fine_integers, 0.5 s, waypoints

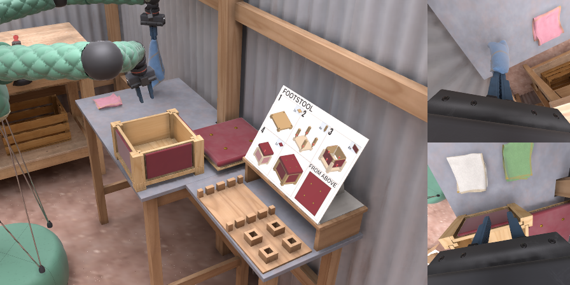R 678 -262 211, 17 0 -98, 98 -1 17, 36. L 899 156 292, 0 0 -100, -74 67 0, 2. Base. Camera 43 -1941 1103, 42 74 -53, 87 -49 1
67796,-26249,21060,21377,21279,1914,3616,89910,15601,29161,-12786,28687,-28,175,0,0,0

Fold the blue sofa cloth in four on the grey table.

67794,-26237,21086,21375,21277,1912,3616,87824,15579,36549,-15882,27138,91,69,-16,4,-3
